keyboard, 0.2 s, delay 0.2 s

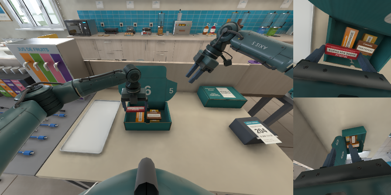R 217 248 449, -41 91 7, 0 7 -100, 41. L -60 397 380, 0 100 1, 100 0 3, 100. Base. Head 0 40. Camera 501, 0 64 77, 100 0 0

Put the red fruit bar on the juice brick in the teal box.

L> d6 f18 w2 x2
